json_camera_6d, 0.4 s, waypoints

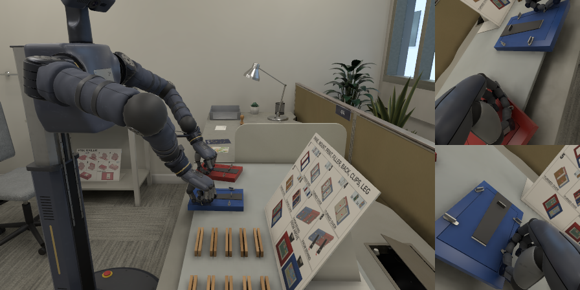R -48 200 1038, 2 96 28, 100 0 -7, 0, tips 18 38 105, 19 53 106, 7 43 69, -10 41 62, -21 40 56. L -53 122 1298, 1 96 29, -76 -18 63, 0, tips 17 -39 105, 19 -53 106, 7 -44 66, -9 -41 58, -21 -40 53. Base. Camera 541, -1 -96 -29
{"right": {"position": [-0.048, 0.200, 1.038], "rotation": [0.067, -0.285, 0.956, 0.998, 0.004, -0.069], "gripper": 0.000, "thumb": [0.018, 0.038, 0.105], "index": [0.019, 0.053, 0.106], "middle": [0.007, 0.043, 0.069], "ring": [-0.010, 0.041, 0.062], "little": [-0.021, 0.040, 0.056]}, "left": {"position": [-0.053, 0.122, 1.298], "rotation": [-0.654, 0.230, -0.721, -0.756, -0.181, 0.629], "gripper": 0.000, "thumb": [0.017, -0.039, 0.105], "index": [0.019, -0.053, 0.106], "middle": [0.007, -0.044, 0.066], "ring": [-0.009, -0.041, 0.058], "little": [-0.021, -0.040, 0.053]}, "base": [0.000, 0.000, 0.000]}

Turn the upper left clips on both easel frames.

{"right": {"position": [-0.050, 0.206, 1.038], "rotation": [-0.227, -0.276, 0.934, 0.974, -0.077, 0.214], "gripper": 0.000, "thumb": [0.019, 0.050, 0.100], "index": [0.021, 0.042, 0.101], "middle": [0.006, 0.043, 0.068], "ring": [-0.010, 0.041, 0.061], "little": [-0.021, 0.040, 0.056]}, "left": {"position": [-0.058, 0.129, 1.303], "rotation": [0.009, 0.293, -0.956, -1.000, 0.013, -0.005], "gripper": 0.000, "thumb": [0.021, -0.060, 0.090], "index": [0.024, -0.034, 0.093], "middle": [0.006, -0.045, 0.063], "ring": [-0.010, -0.041, 0.056], "little": [-0.021, -0.041, 0.052]}, "base": [0.000, 0.000, 0.000]}
